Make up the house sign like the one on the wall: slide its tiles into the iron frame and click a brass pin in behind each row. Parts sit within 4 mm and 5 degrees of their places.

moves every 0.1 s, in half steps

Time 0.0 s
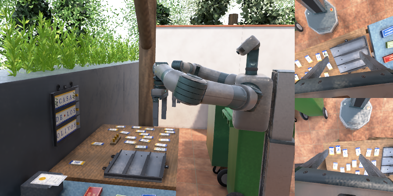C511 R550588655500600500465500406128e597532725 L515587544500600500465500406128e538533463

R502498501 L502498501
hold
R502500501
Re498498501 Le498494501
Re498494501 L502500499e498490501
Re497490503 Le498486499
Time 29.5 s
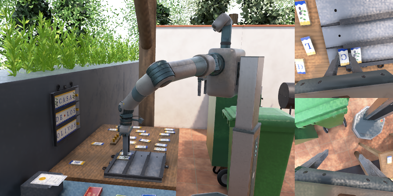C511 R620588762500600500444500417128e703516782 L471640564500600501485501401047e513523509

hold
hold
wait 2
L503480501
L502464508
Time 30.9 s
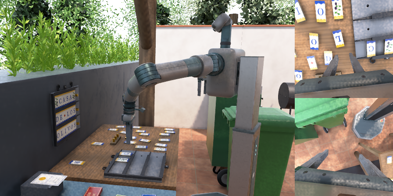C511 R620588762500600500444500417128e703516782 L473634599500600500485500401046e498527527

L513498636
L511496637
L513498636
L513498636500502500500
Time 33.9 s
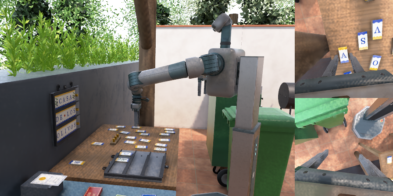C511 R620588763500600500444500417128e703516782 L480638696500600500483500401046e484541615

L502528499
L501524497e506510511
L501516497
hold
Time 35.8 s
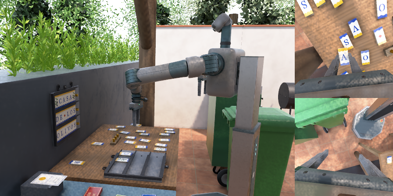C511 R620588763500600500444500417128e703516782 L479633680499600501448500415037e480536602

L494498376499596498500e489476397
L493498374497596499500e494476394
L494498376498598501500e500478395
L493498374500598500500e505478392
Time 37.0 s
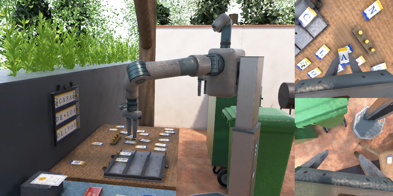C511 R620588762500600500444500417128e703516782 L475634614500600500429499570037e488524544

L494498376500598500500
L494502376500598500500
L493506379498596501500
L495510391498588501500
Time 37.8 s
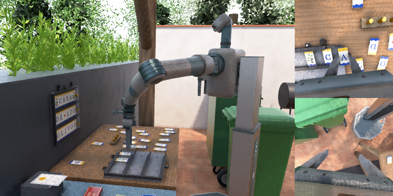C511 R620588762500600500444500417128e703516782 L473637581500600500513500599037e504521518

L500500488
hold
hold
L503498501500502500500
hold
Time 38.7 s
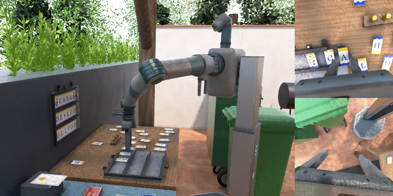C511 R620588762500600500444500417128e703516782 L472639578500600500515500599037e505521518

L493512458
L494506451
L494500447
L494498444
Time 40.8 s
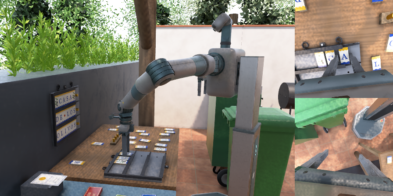C511 R620588762500600500444500417128e703516782 L470639563500600500515500599046e513521509

L513464566
L518476600
L522488616
L524496624
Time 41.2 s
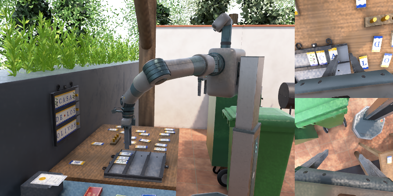C511 R620588762500600500444500417128e703516782 L473634578500600500515500599046e507521515

L525498625
L525498625
L525498625
L525498625e438512600
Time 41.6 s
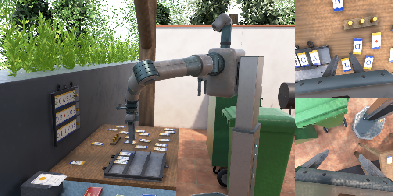C511 R620588762500600500444500417128e703516782 L476634598500600500515500599046e496523529

L525498625e440510608
L525498625e445510612
L522498624e450510614
L522498624
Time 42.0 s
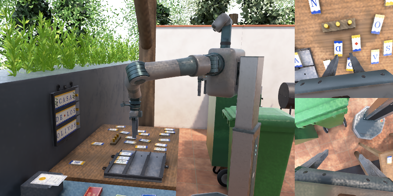C511 R620588763500600500444500417128e703516782 L481634623500600500515500599046e486525549

L524498624
L525498625
L525498625
L524500624
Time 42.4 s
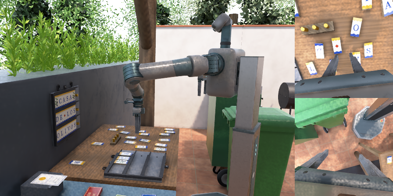C511 R620588763500600500444500417128e703516782 L485634645500600500515500599046e480528569

L523504622
L522508611e495518617
L518512595e500516600
L513512570e503512576
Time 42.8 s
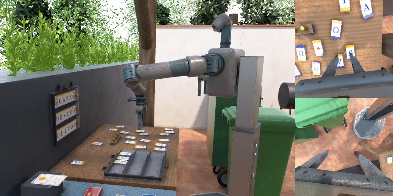C511 R620588763500600500444500417128e703516782 L488635666500600500515500599046e479531589

L509510545
L505504522
hold
hold
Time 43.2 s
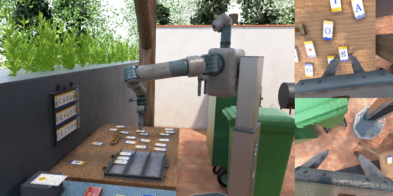C511 R620588763500600500444500417128e703516782 L489636672500600500515500599046e479532596

hold
hold
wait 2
L500500496
hold
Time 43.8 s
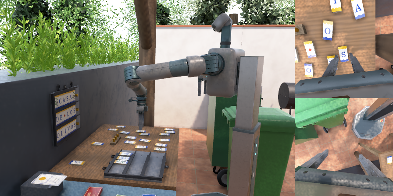C511 R620588763500600500444500417128e703516782 L489636672500600500515500599046e479532595

hold
hold
L496508497
L496518497
L496528497
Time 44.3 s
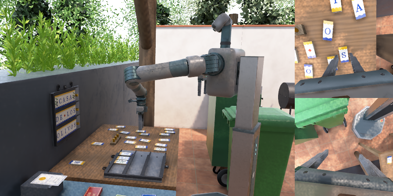C511 R620588763500600500444500417128e703516782 L489638672500600500515500599046e479533595

L499528498
L499524498
L499516498
L501508497
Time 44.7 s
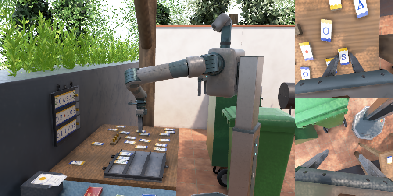C511 R620588763500600500444500417128e703516782 L489642672500600500515500599046e480536596

hold
hold
L501498497500500500460
L499498498500500500460
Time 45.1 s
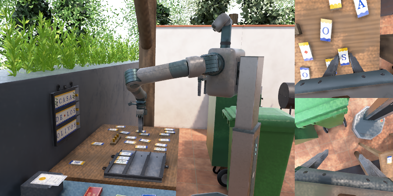C511 R620588763500600500444500417128e703516782 L489643672500600500515500599037e480536596

L499498498500500500490
L499498498500500500490
L501498497500500500490
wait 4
L501480497
L500462491
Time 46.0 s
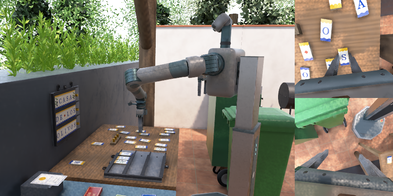C511 R620588763500600500444500417128e703516782 L489642672500600500515500599037e480536596

L495448466
L490448432
L484462399e496466404
L480480376500500500500e502474387
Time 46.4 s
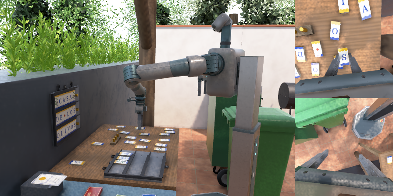C511 R620588763500600500444500417128e703516782 L487634663500600500515500599037e478530585

L477494367e510484381
L477498367e517486377
L479500366e524486377
L478500364e531486381
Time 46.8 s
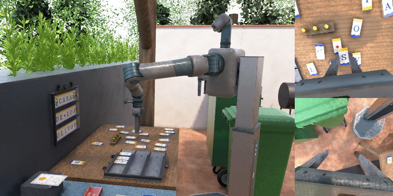C511 R620588763500600500444500417128e703516782 L483634639500600500515500599037e481527563

L479498366e537482380
L478498364
L479498366
L476498365
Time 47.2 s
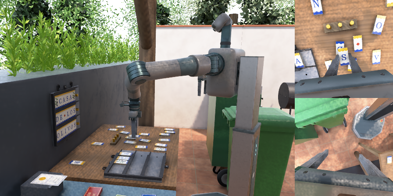C511 R620588762500600500444500417128e703516782 L479634618500600501515500599037e489524542

L477500367
L478504368
L481510378
L483514391
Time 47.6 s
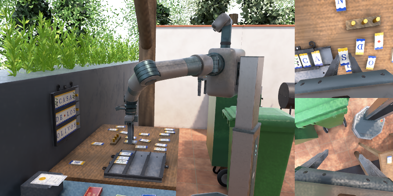C511 R620588762500600500444500417128e703516782 L475634593500600501515499599037e500523524

L487514418
L492510443
L495506471
hold
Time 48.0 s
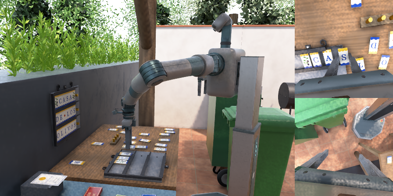C511 R620588762500600500444500417128e703516782 L473637581500600500515500599037e505523517

hold
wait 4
L503496501
hold
hold
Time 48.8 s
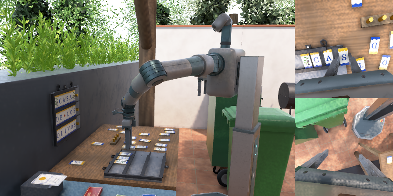C511 R620588762500600500444500417128e703516782 L473637581500600500515500599037e505523517

hold
L501508493
L500516484
L499520473
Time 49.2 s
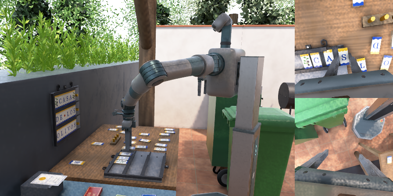C511 R620588762500600500444500417128e703516782 L472639579500600500515500599037e505523517

L498516462
L496508455
L495502448
L493500445
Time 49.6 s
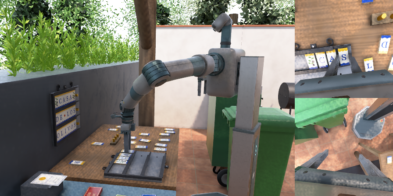C511 R620588762500600500444500417128e703516782 L472640573500600500515500599037e508523514

L494498447
L496498455
L498498467500498500510
L498498480500498500509
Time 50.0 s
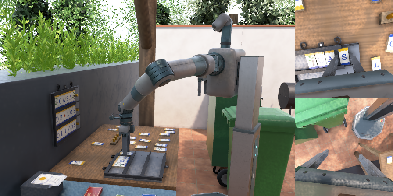C511 R620588762500600500444500417128e703516782 L470640564500600500515500599047e512522510

L500500491
hold
hold
hold
L502480499
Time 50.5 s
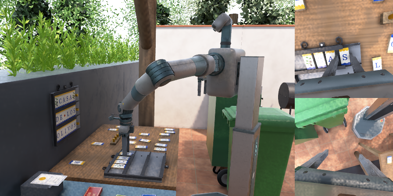C511 R620588762500600500444500417128e703516782 L470641563500600500515500599046e512522510

L500462504
L497442527
L492436557
L488452591500498500500e451496545
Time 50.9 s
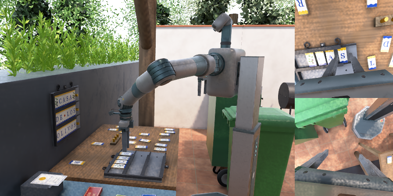C511 R620588762500600500444500417128e703516782 L470633567500600501514499599046e513521509

L483476614498496501500
L481492629498494501500
L481496631
L482498630500496500500
